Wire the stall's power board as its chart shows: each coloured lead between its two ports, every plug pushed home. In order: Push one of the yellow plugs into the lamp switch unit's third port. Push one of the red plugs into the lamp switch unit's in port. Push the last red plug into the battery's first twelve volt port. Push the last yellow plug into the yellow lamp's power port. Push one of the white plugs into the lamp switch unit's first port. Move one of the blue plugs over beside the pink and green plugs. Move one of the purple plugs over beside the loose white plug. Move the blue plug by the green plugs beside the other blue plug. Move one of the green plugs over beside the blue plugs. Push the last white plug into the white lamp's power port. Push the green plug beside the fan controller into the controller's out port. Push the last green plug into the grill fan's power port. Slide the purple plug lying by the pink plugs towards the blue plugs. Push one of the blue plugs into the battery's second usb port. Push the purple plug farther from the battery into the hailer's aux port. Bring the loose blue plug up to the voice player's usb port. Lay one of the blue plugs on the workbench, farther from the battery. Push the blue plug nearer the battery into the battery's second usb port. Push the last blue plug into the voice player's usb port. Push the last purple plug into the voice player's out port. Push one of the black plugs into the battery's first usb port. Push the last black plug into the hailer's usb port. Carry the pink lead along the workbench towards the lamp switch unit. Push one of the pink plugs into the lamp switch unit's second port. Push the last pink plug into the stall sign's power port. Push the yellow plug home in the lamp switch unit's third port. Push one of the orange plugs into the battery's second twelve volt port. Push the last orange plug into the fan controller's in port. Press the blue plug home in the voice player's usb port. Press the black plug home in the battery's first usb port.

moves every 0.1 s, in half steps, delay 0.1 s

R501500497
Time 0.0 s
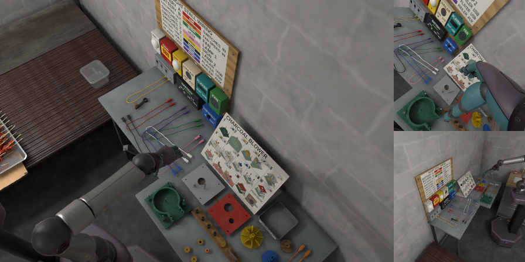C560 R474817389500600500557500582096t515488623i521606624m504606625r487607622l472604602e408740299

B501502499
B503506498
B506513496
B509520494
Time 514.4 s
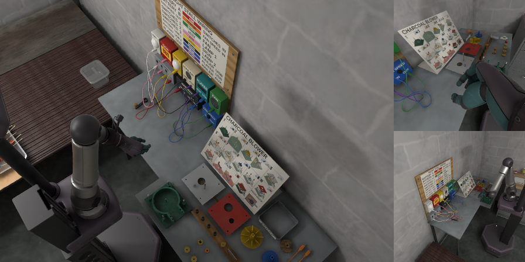C560 R450860430543576548575500433010t515529625i515564625m506544575r490540566l479539560e415746385

B500431500
B500435500
B500440500
B500446500
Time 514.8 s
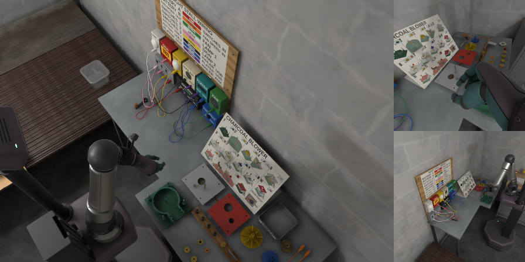C560 R467860407543576548575500434010t515529625i515564625m506544575r490540566l479539560e433746362

B500453500
B500461500
B500469500
B500478500
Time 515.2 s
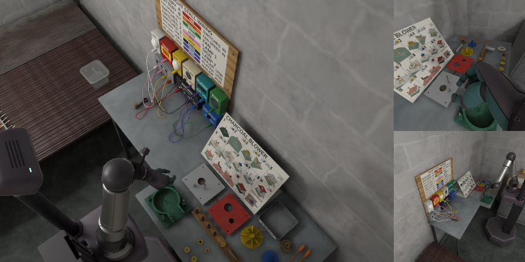C560 R479860392543576548575500434010t515529625i515564625m506544575r490540566l479539560e445746346

B500487501
hold
hold
hold
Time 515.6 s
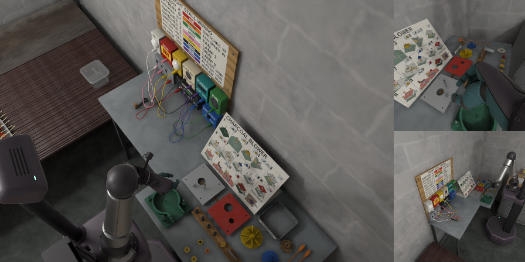C560 R482860389543576548575500434010t515529625i515564625m506544575r490540566l479539560e449746341

hold
hold
R522498480500502500500
R545500462
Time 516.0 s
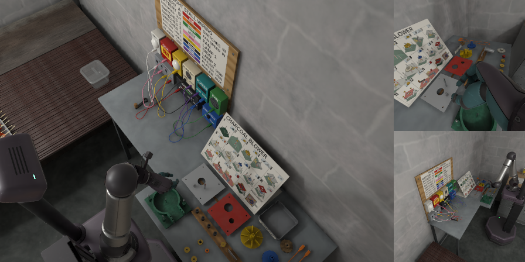C560 R481860389543576548575500434010t515529625i515564625m506544575r490540566l479539560e449746341

R576500438500506500500
R600500422500508500500
R613498412500508500500
R619498405500508500500
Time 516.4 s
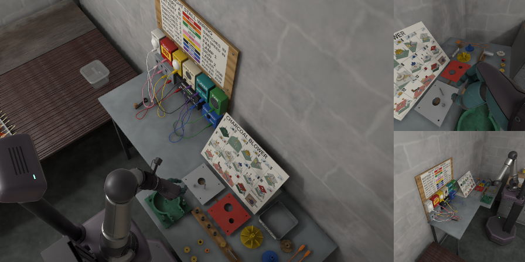C560 R493860381544576547573500431010t515529625i515564625m506544575r490540566l479539560e450744336

R620498403498508501500
R620498403498510501500
R622498402498510501500
R622498404500510500500
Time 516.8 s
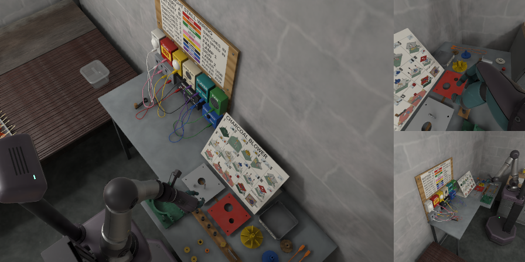C560 R512860366546577545570500428010t515529625i515564625m506544575r490540566l479539560e450743329

R622498402500510500500
R622500404500510500500
R622500404498510501500
R623502405498508501500
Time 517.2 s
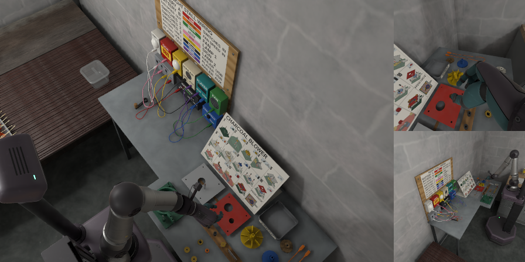C560 R532860352547577542566501425010t515529625i515564625m506544575r490540566l479539560e455743326

R624504407498508501500
R625510409
R629516414500506500500
R629522418
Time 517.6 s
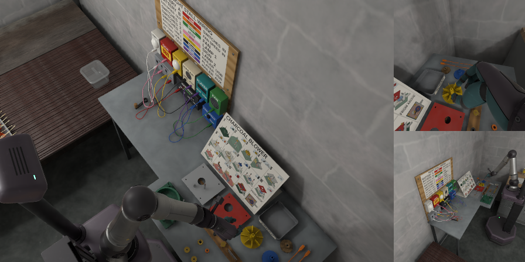C560 R551861338548578540563501423010t515529625i515564625m506544575r490540566l479539560e464746324

R631528424500504500500
R631532428e594554472
R630536433e594560472
R631538435e592566471
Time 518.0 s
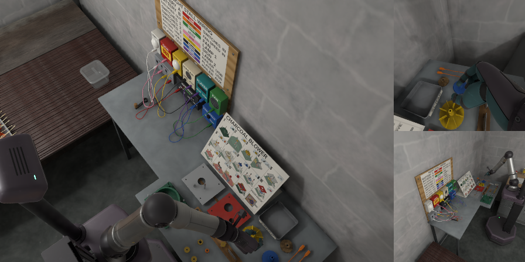C560 R572866326549578539562501421010t515529625i515564625m506544575r490540566l479539560e478753321

R631540435498500501500e590570476
R630540437
R629548446
R626558459
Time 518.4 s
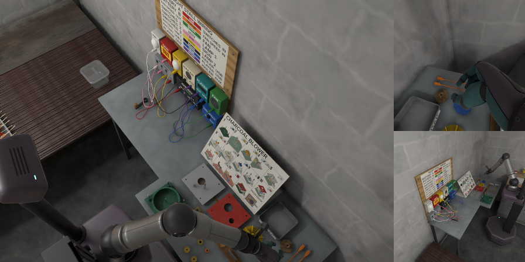C560 R593872316548579539562501421010t515529625i515564625m506544575r490540566l479539560e492763317

R615572480
R604586500
R591596521
R580600532
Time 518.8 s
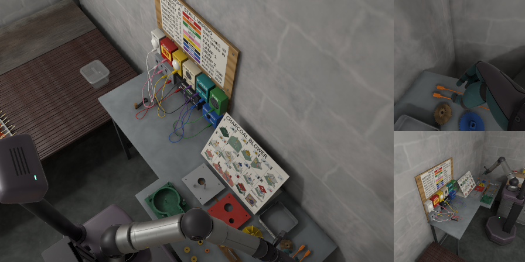C560 R611884312548579539562501422010t515529625i515564625m506544575r490540566l479539560e505779317

R564588534
R548572532
R529544523
hold
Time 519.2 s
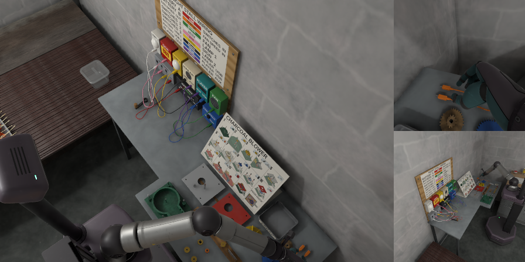C560 R622898316548579538562501422010t515529625i515564625m506544575r490540566l479539560e513797325

hold
R499500503
hold
hold
hold
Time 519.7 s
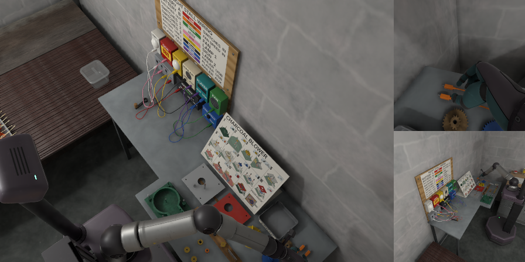C560 R623900317548579538562501421010t515529625i515564625m506544575r490540566l479539560e515801328

hold
R494498502
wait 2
R496498502
hold
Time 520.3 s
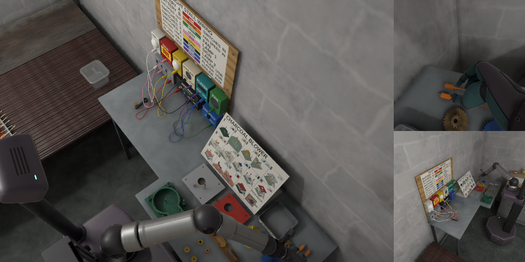C560 R623900317548579538562501421010t515529625i515564625m506544575r490540566l479539560e514801328

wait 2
R504510509500498500500
R512520519500496500500
R520532528500494500500
R524538531499492498500
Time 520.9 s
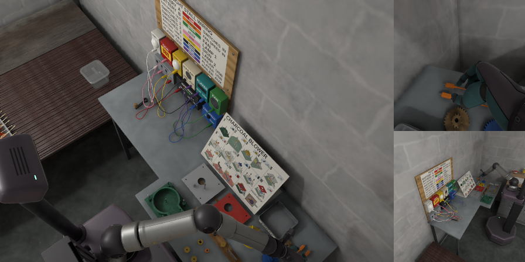C560 R623901318548579539562501422010t515529625i515564625m506544575r490540566l479539560e515802329

R520542526
R516542522499494498500
R510538513
R506532508
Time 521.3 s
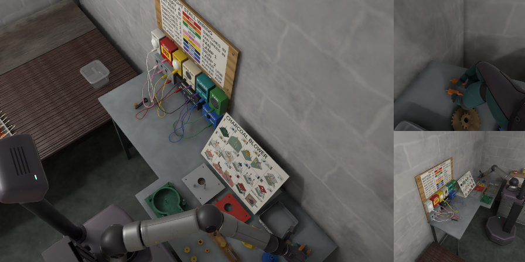C560 R627907323547579540565500424010t515529625i515564625m506544575r490540566l479539560e516811331

R502520504500500500500
hold
hold
hold
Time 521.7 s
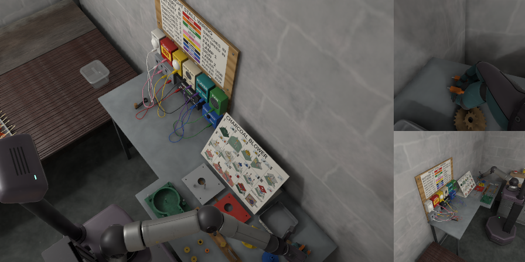C560 R628911324547579541566500425009t516529625i515564625m506544575r490540566l479539560e517815332

hold
Rt499505500i501495500
hold
Rt499505500i500495500
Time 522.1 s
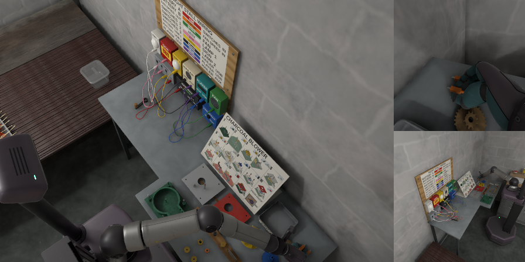C560 R628911324546579541566500425007t516531625i516562626m506544574r490540566l479539560e517816332

Rt498506500i500495500
Rt498506499i500495500
Rt498503499i500497500
Rt500513496i502489496m500500498r500500499l500501499
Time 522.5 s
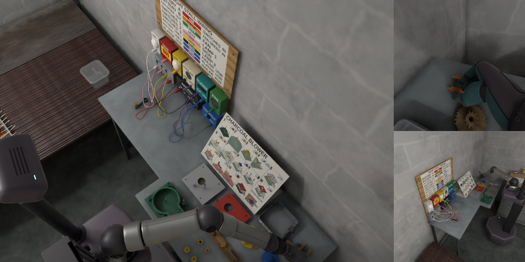C560 R628911324546579541566500425002t517534625i516558626m506544574r490540566l479539560e517816332

Rt501523491i504480491m500500497r500500497l500500497
Rt502530486i505474486m500500497l501500497
R497504497t501529487m500500497r500500497l501500497
Rt501529487i501473486m500500497r500500497l501501497
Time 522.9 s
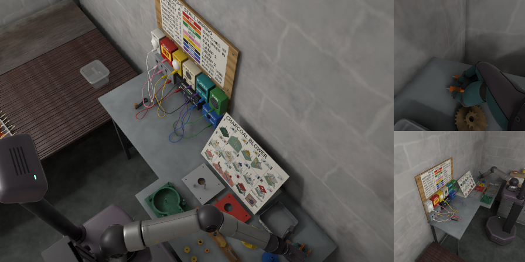C560 R628911324546579541566500425000t517536624i519556625m506544571r490540563l479539557e517816332

Rt502528488m500500497
Rm500500497r500500497l500500498
Rm500500497l500500498
R497500497m500500497r500501497l500500498
R497480497
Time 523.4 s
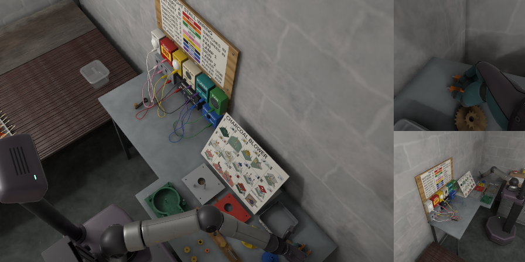C560 R628911324546579541566500425000t517536624i517556625m507544567r490540559l479540553e517816332

R498456494m500500497r500501498l500501499
R497418488501502497500t501525490i503476489m500501498r500501498l500501499
R495390483501504497500t501517494i501483493m500501498
R494368474503506497500t501513496i501487495r499501499l500501499
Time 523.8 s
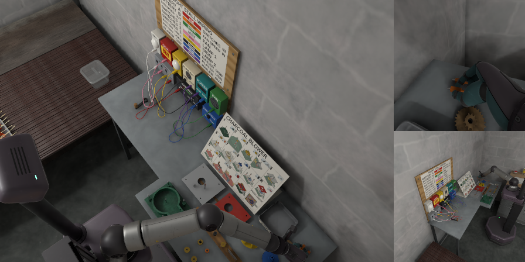C560 R628906324547579541566500424000t516536624i517557626m507544563r490541557l479541552e516812332

R493358473505506496500t502513496r499502499
R492352471506506493500
R492350471506506493500
R490350472507504491500
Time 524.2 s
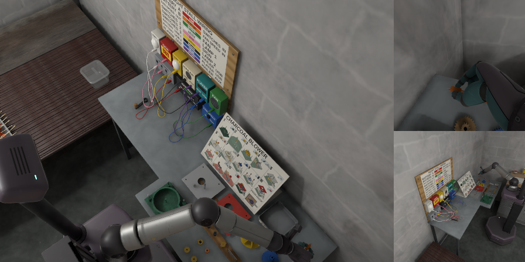C560 R628885320550577541563500422001t517535625i516557625m507545563r490543556l478542551e512796333

R490350476507502491500
R486350478509500490500
R487348479509500490500
R485348480509500490500
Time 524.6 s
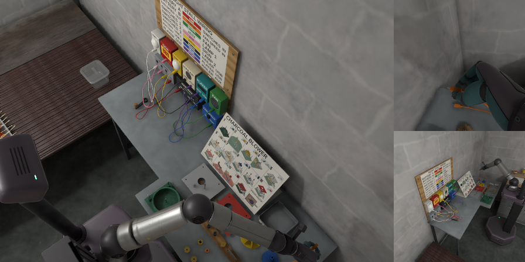C560 R627862316554572542562500421001t517535625i516557625m507545563r490543556l478542551e505782331

R488348481508500488500
R486350482510500487500
R486350482510500487500
R485350480510500487500e455454501
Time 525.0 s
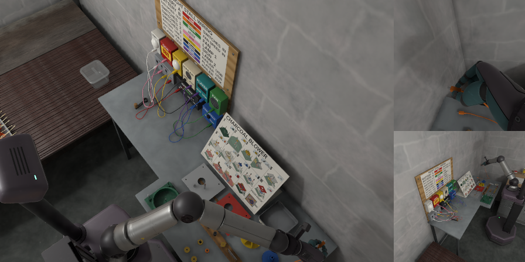C560 R625838313559567546562500421001t517535625i516557625m507545563r490543556l478542551e497771329

R487348484508500488500e459460506
R487348484509500490500e462466507
R487348484507500491500
R485348485507500491500
